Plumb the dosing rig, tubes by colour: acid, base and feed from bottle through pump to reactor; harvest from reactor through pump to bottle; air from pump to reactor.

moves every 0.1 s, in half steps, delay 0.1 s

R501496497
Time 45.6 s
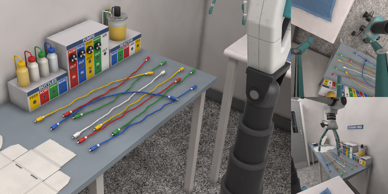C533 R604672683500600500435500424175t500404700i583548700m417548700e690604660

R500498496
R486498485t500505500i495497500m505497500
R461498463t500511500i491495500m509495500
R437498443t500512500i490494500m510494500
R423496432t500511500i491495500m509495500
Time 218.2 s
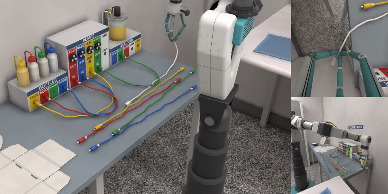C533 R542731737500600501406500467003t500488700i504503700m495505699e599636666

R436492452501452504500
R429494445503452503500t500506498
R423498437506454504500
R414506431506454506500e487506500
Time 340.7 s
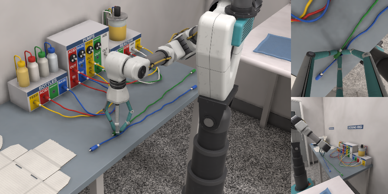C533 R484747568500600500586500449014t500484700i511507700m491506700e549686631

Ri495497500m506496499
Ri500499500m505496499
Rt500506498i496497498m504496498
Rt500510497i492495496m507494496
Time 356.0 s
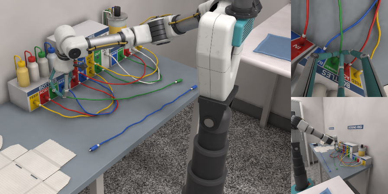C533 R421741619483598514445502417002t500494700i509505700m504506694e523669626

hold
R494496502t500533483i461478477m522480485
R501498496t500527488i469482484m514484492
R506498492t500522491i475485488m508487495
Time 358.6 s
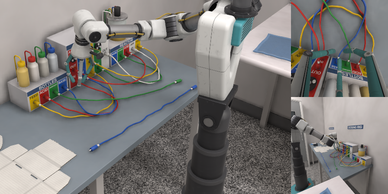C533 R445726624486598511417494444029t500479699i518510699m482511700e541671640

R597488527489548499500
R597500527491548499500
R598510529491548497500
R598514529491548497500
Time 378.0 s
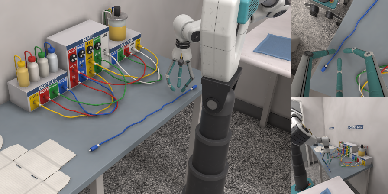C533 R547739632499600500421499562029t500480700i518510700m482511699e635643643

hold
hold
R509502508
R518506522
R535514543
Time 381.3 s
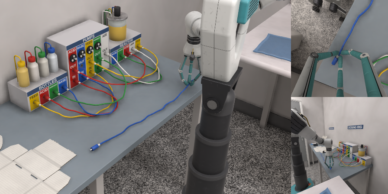C533 R560741649500600500421501561007t500492701i509506700m492509700e640626647

R455466523503470501500
R442456529503460501500m508492496
R433450534503454501500i489493495e442454546
R432448537503454501500i488493495e452470535
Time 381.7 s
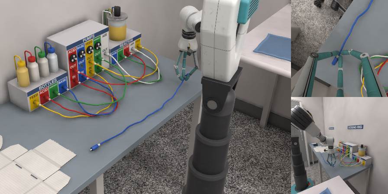C533 R551735653499600501410499544006t500492701i509506700m493509699e632619654

R432448537503452503500t500512496i488492495m508491497e463494521
R432452537503452503500
R430460538503452501500
R428472538503452501500i487492495m508491496
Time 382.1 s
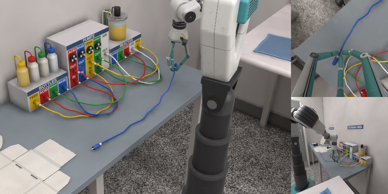C533 R540727660498600502402498518006t500492701i509506700m494508699e627621656

R425482539503452501500
R425490539504452501500t500513495i487492494
R425494539505452503500
R425496539505452503500i486491494m508490495
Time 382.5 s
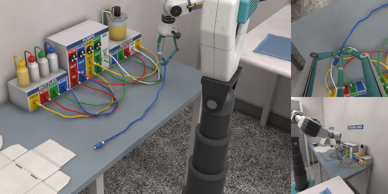C533 R526725668496600503401497488006t500493700i509506700m494509699e620635655

R426496539505452503500m509490495
R426502539506452500500t500513495
R426510539506452500500i485491494
R426518539506452500500t500510497i490493496m501493499
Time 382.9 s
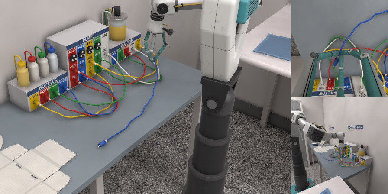C533 R514726675495600504408497461004t500493700i508506700m499508697e609644655

R428526538504452501500t500509497i491494497m498494500
R430532538504452501500
R430536538507452502500t500509497
R430538538507454502500
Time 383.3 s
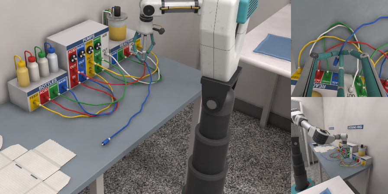C533 R502732682494600505422498438004t500492701i509506700m499508697e596650654

R432538537507454502500
R435538538506460500500
R438538537506468500500
R449534531504478501500
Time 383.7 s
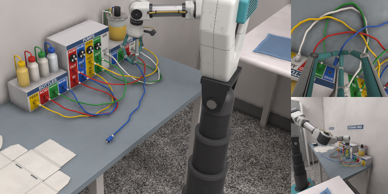C533 R491739689493600506437500422004t500492701i509506700m499508697e583654652

R461526523
R477516514
R489508506
hold
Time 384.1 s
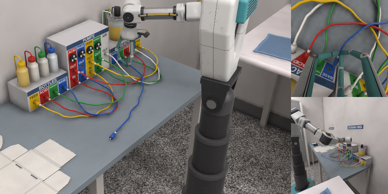C533 R487742692492599506440500420004t500492701i509505700m499508697e577656651

hold
hold
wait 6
R499496503500508500500
R496496508499514503500
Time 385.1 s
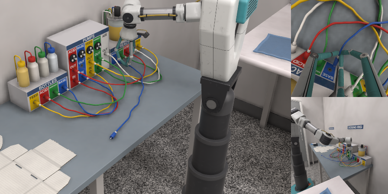C533 R487742692492599507439500420004t500492701i509505700m499508697e576656651

R490496509
R489498510
R488498508
R488498508
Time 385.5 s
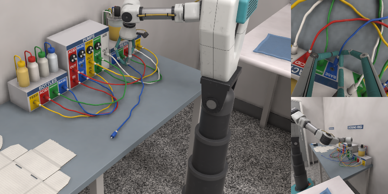C533 R485743694491599506435499424004t500492701i509505700m499508697e574656650

R486496509
R486494509
R487494506
R490494503503498501500
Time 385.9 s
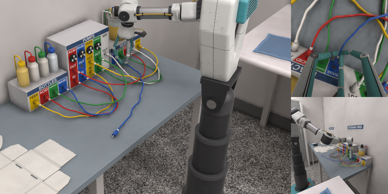C533 R483743695492599506435499424004t500492701i509505700m499508697e571656650

R493490498508494506500t500510496i490494495m500493499
R494488496511488509500t500512496i488493495m501492499
R496486493515484514500t500513495i487492494m502492498
R496488493515482514500t500514495i486491494m504491497
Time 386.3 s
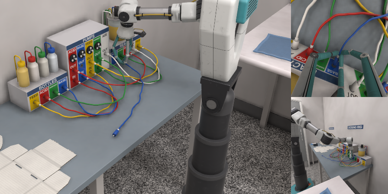C533 R482742695489599509438501421004t500492701i509505700m499507697e574656650

R496490493510486511500t500515494i484490493m505490496
Rm506490496
hold
hold
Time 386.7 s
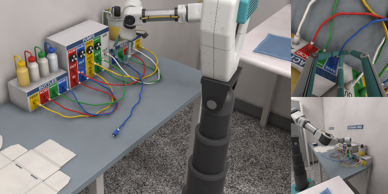C533 R482741695483598513444502417003t500492700i508505700m500506697e579656651

hold
R491492505t500519493i480488491m509489495
R488492508t500529487i467481482m521482487
R484492509t500537481i458475474m530476479
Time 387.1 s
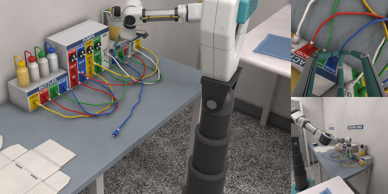C533 R482741695483598513444501417002t500493700i508505700m502506696e578656651

R480492511i457475473m530477479
R478490511503498503500
R478488511m527477482
R478488509
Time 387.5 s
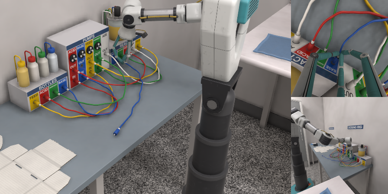C533 R481741696484598513444502417002t500494700i508505700m504505694e576656651

hold
hold
hold
R485492505
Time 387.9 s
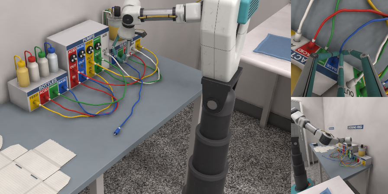C533 R480741696484598513444502417002t500494700i508505700m504505694e576656651

hold
hold
R494492500t500529487i465480481m519482488
R501494496t500524490i472483486m513486493
R506496492501500504500t500520492i476486489m508488495
